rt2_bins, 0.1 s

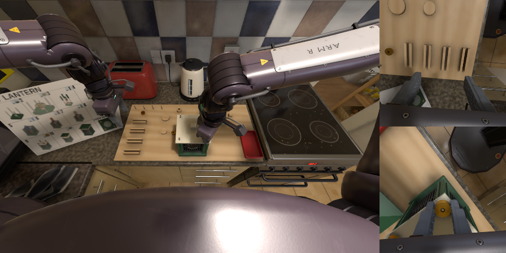R 353 -69 190, 0 0 -100, -84 55 0, 24. L 433 272 223, 0 0 -100, -100 0 0, 66. Base. Head 0 57. Camera 125 1 628, 54 0 -84, 0 -100 0

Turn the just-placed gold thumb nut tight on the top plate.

0 128 128 128 127 127 94 165 128 128 128 128 128 128 102 128 128 128 128 128
